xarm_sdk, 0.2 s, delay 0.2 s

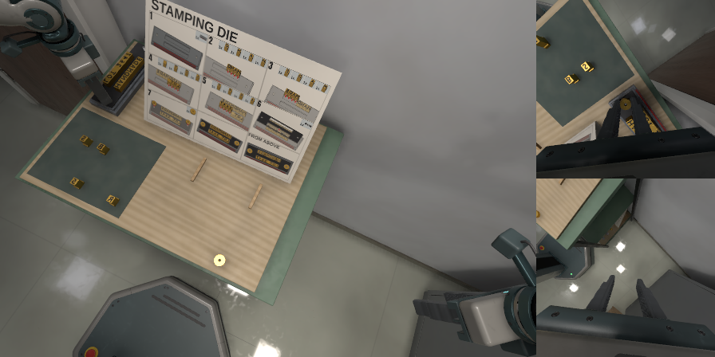R 511 -475 206, 0 1 -100, 61 -79 0, 50. L 616 367 57, 0 0 -100, 42 91 0, 23. Base. Camera 381 -155 717, 35 7 -94, 46 -88 10
right.set_servo_cartesian([510.7, -474.8, 205.6, -179.8, -0.4, 37.9])
right.set_gripper_position(332)
left.set_servo_cartesian([615.6, 367.2, 56.6, 179.9, 0.0, 155.4])
left.set_gripper_position(154)
base.move(0.0, 0.0, 0.0)

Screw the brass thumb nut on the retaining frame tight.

right.set_servo_cartesian([510.8, -474.8, 205.5, -179.8, -0.4, 37.9])
left.set_servo_cartesian([615.7, 367.3, 55.8, 179.9, 0.0, 166.8])
left.set_gripper_position(220)
